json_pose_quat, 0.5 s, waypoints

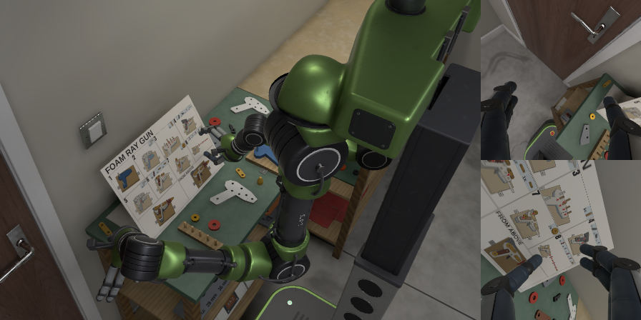R 537 -84 192, 91 -7 -40, 36 -33 87, 56, tips 0 -37 145, 12 37 147, -12 36 147. L 421 459 287, 45 21 -87, 61 -78 13, 126, tips 0 75 145, 12 -74 147, -12 -74 147. Base. Camera -132 779 1281, 36 -58 -73, -83 -55 3
{"right": {"position": [0.537, -0.084, 0.192], "rotation": [0.340, 0.694, 0.468, 0.428], "gripper": 0.056, "thumb": [0.000, -0.037, 0.145], "index": [0.012, 0.037, 0.147], "middle": [-0.012, 0.036, 0.147]}, "left": {"position": [0.421, 0.459, 0.287], "rotation": [0.022, -0.909, -0.329, -0.255], "gripper": 0.126, "thumb": [0.000, 0.075, 0.145], "index": [0.012, -0.074, 0.147], "middle": [-0.012, -0.074, 0.147]}, "base": [0.000, 0.000, 0.000]}

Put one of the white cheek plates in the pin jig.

{"right": {"position": [0.508, -0.077, 0.146], "rotation": [0.361, 0.328, 0.790, 0.372], "gripper": 0.042, "thumb": [0.000, -0.031, 0.145], "index": [0.012, 0.031, 0.147], "middle": [-0.012, 0.030, 0.147]}, "left": {"position": [0.421, 0.460, 0.287]}}
